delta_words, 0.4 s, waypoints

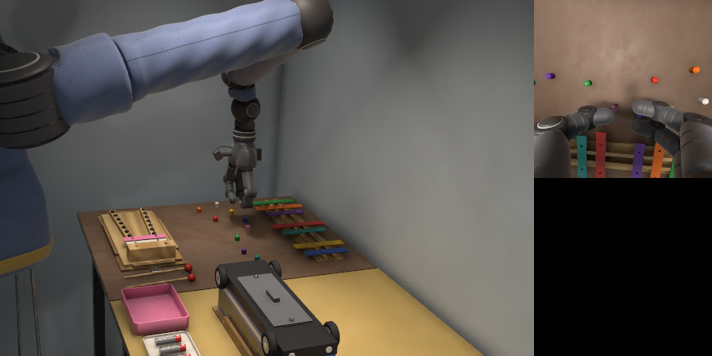R -33 650 1779, 0 100 -4, -35 4 93, 24, tips 0 -24 159, 15 23 161, -15 23 160. Base. Camera 719, 2 31 95, 100 -6 0

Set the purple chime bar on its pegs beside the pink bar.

R right 123 down 14 away 95 tipaway 2 open 1t500500500i500500500m500500500 B500500500
